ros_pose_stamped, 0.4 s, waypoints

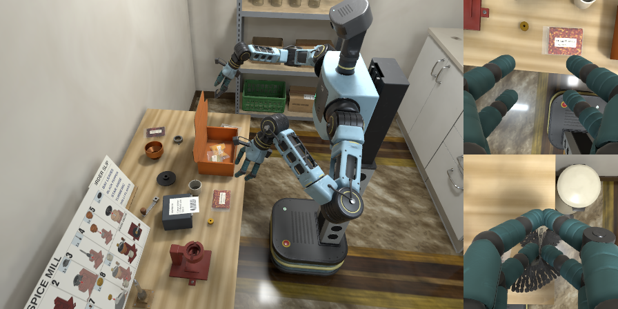R 561 -319 1001, 52 1 -86, 1 -100 0, 0, tips 19 -3 132, 19 7 133, -19 7 129, -19 -9 133. L 402 320 1071, 42 3 -91, 8 -100 0, 44, tips 19 30 131, 19 -30 131, -19 -31 131, -19 30 131. Base. Camera 375 1048 1862, 6 -71 -70, -100 -9 0
right_pose: {position: {x: 0.5606, y: -0.3193, z: 1.0014}, orientation: {x: -0.964, y: -0.005, z: -0.268, w: 0.002}}
right_gripper: {position: 0.0000}
right_thumb: {thumb_x: 0.0186, thumb_y: -0.0034, thumb_z: 0.1321}
right_index: {index_x: 0.0186, index_y: 0.0072, index_z: 0.1330}
right_middle: {middle_x: -0.0186, middle_y: 0.0073, middle_z: 0.1293}
right_ring: {ring_x: -0.0186, ring_y: -0.0089, ring_z: 0.1331}
left_pose: {position: {x: 0.4017, y: 0.3203, z: 1.0707}, orientation: {x: -0.976, y: -0.037, z: -0.216, w: 0.008}}
left_gripper: {position: 0.0436}
left_thumb: {thumb_x: 0.0186, thumb_y: 0.0298, thumb_z: 0.1312}
left_index: {index_x: 0.0186, index_y: -0.0300, index_z: 0.1309}
left_middle: {middle_x: -0.0186, middle_y: -0.0306, middle_z: 0.1308}
left_ring: {ring_x: -0.0186, ring_y: 0.0303, ring_z: 0.1309}
base: {forward: 0.0000, left: 0.0000, turn_left: 0.000}

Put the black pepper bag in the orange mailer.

right_pose: {position: {x: 0.5100, y: -0.1873, z: 0.9929}, orientation: {x: -0.937, y: -0.217, z: -0.265, w: 0.066}}
right_thumb: {thumb_x: 0.0186, thumb_y: 0.0080, thumb_z: 0.1266}
right_index: {index_x: 0.0186, index_y: -0.0114, index_z: 0.1233}
right_middle: {middle_x: -0.0186, middle_y: -0.0028, middle_z: 0.1247}
right_ring: {ring_x: -0.0186, ring_y: 0.0091, ring_z: 0.1241}
left_pose: {position: {x: 0.4266, y: 0.3093, z: 1.0175}, orientation: {x: -0.955, y: 0.194, z: -0.218, w: -0.049}}
left_gripper: {position: 0.0514}
left_thumb: {thumb_x: 0.0186, thumb_y: 0.0338, thumb_z: 0.1312}
left_index: {index_x: 0.0186, index_y: -0.0339, index_z: 0.1309}
left_middle: {middle_x: -0.0186, middle_y: -0.0336, middle_z: 0.1308}
left_ring: {ring_x: -0.0186, ring_y: 0.0333, ring_z: 0.1309}
base: {forward: 0.0001, left: -0.0001, turn_left: -0.001}
